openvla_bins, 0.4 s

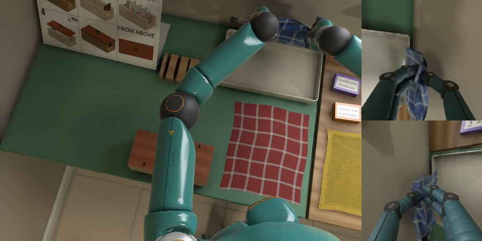R 402 -266 1069, 13 -32 94, -17 93 34, 0, tips 0 -7 146, 12 6 147, -12 7 148. L 235 -307 1085, 13 -33 93, 16 -92 -35, 0, tips 0 3 144, 12 -11 145, -12 -8 147. Base. Camera 1121, -1 -31 -95

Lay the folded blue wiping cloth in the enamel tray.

134 124 163 137 130 127 0 128 128 128 128 128 128 128 128 128 132 130 161 134 130 127 1 128 128 128 128 128 128 128 128 128 128 128 128
